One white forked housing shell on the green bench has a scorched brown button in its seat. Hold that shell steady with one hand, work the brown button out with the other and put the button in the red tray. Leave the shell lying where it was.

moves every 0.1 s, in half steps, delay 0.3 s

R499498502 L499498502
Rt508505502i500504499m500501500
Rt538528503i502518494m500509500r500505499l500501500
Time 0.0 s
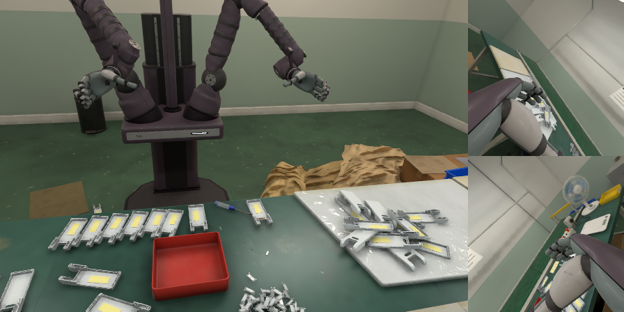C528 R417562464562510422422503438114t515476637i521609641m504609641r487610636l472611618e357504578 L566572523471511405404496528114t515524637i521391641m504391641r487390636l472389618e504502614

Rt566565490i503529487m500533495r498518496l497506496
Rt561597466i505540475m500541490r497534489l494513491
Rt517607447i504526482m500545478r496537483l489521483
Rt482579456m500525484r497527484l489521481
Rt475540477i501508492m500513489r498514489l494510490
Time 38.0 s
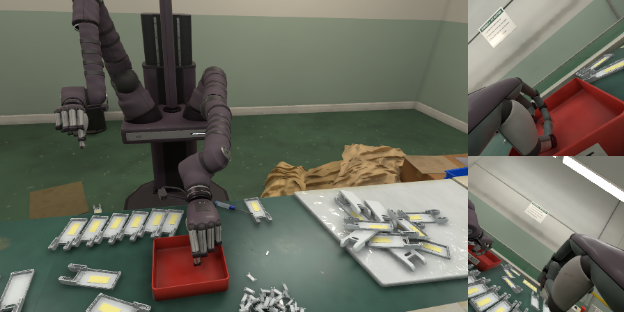C528 R398596446529564429525423441000t522546589i515542641m507535580r491532571l478531563e374507554 L485637378510585448483553583000t517467621i519454623m507463566r491463558l477464552e486592518

hold
R501498503 Lt500496499i500506496
Lt500498499i500503498
Lt500501500i500499500
Lt500503500i500497500
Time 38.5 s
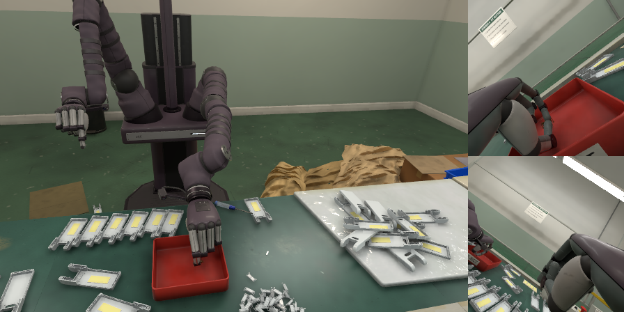C528 R399595445529564429525423441000t522546589i515542641m507535580r491532571l478531563e374507554 L485637378510585448483553583000t517468621i519454623m507463566r491463558l477464552e486592518

Lt499505501i500495500
Lt499509500i499487500m500501505r500502504l500502504
Lt499506500i498489500m500502509r500504508l501503506
Lm500503509r501504508l501503507
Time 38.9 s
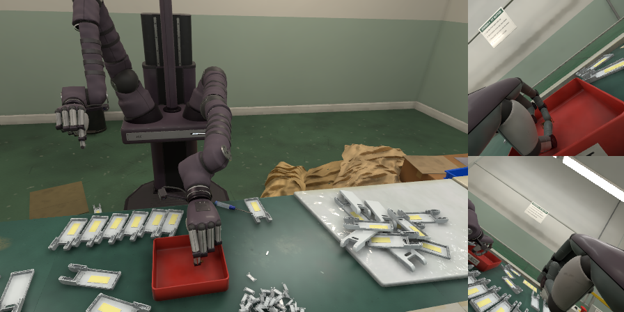C528 R399595446529564429525423441000t522546589i515542641m507535580r491532571l478531563e374507554 L485637378510585448483553583000t517469621i519452623m507463566r491463558l477464552e486592518

Lm500500507r500501507l500502505
Lm500500505r500500505l500501504
Li499500500m500499504
Lr500501502
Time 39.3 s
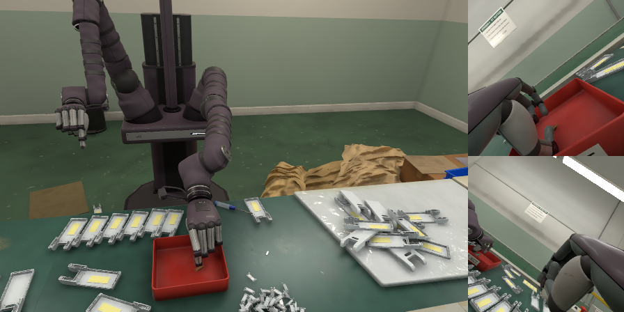C528 R399595446529564429525423441000t522546589i515542641m507535580r491532571l478531563e374507554 L485637378510585448483553583008t516476621i517440623m507465574r491467565l478467558e486592518

Lt501500500l500500501
hold
hold
hold
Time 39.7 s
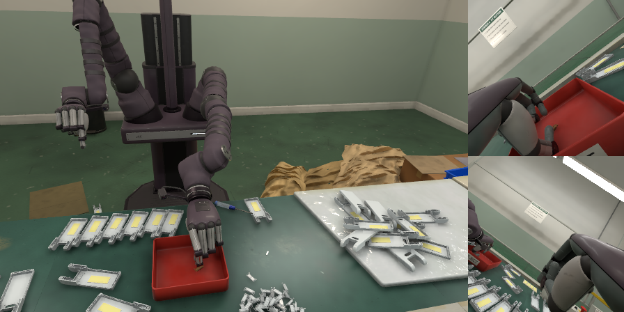C528 R399595446529564429525423441000t522546589i515542641m507535580r491532571l478531563e374507554 L485637378510585448483553583008t516476621i516440623m507465579r491468570l478468562e486592518

L499478506498500499500
L497458507495500497500t500501501
L496428514492500498500
L494414526490500498500t499500500
L496406540488500497500
L493408552488500497500
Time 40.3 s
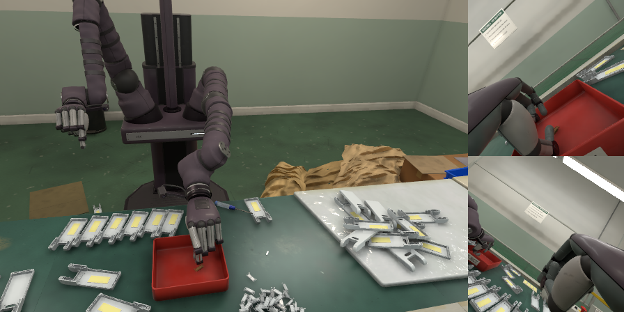C528 R399595445529564429525423441000t522546589i515542641m507535580r491532571l478531563e374507554 L485633378511584447484554582009t516476622i516440623m507465579r491468570l478468563e488582519

L494416564489498499500
L493424572489498499500e471374548
L490438573490498498500
L487450569492500498500
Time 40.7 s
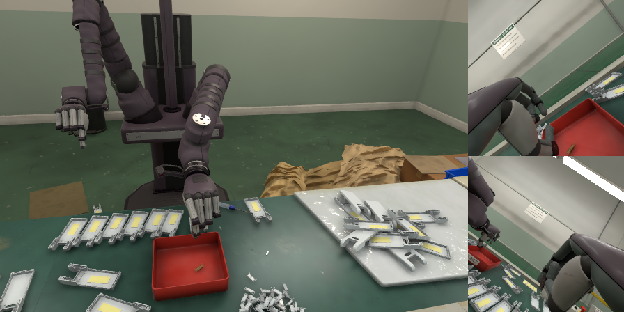C528 R399595446529564429525423441000t522546589i515542641m507535580r491532571l478531563e374507554 L483617384512579440486561578009t516476622i516440623m507465579r491468570l478468563e486556524

R501498503 L489464557494500499500
L490474544
L493486528498498499500
hold
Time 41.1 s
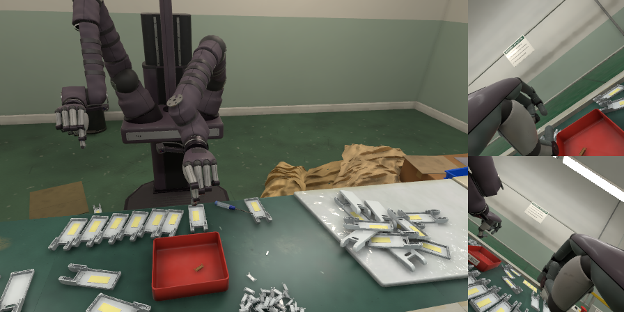C528 R399595446530564429525423441000t522546589i515542641m507535580r491532571l478531563e374506553 L482606396512576436486566574009t516476622i516440623m507465579r491468570l478468563e484539533

hold
L501498503500500500500
hold
hold
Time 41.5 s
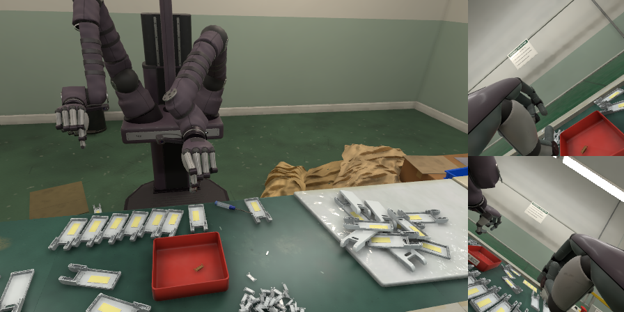C528 R399595446529564429525423441000t522546589i515542641m507535580r491532571l478531563e374506553 L481603400513575435486567573009t516476622i516440623m507465579r491468570l478468563e484536535

hold
hold
hold
L503498504
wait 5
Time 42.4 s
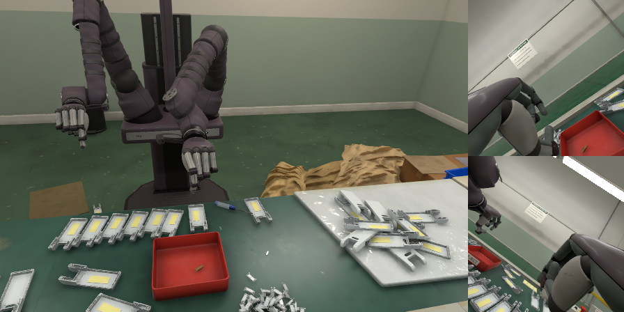C528 R399595446529564429525423441000t522546589i515542641m507535580r491532571l478531563e374506553 L481603401513575435486567573009t516476622i516440623m507465579r491468570l478468563e485536535

hold
hold
hold
hold
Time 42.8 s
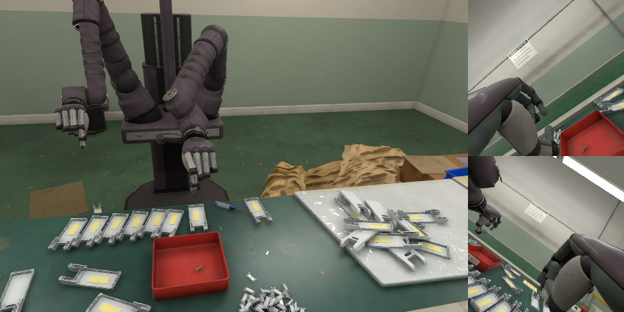C528 R399595446529564429525423441000t522546589i515542641m507535580r491532571l478531563e374506553 L481603401513575435486567573009t516476622i516440623m507465579r491468570l478468563e485536535

hold
hold
hold
hold
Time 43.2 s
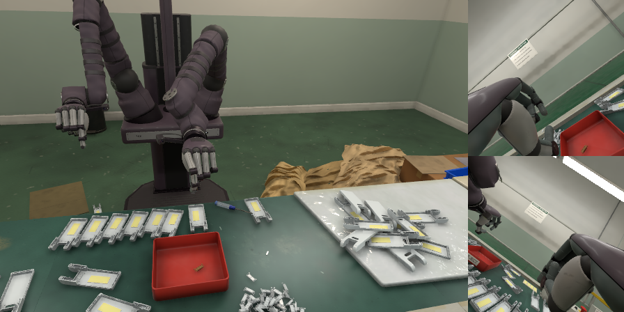C528 R399595446529564429525423441000t522546589i515542641m507535580r491532571l478531563e374506553 L481603401513575435486567573009t516476622i516440623m507465579r491468570l478468563e485536535

done
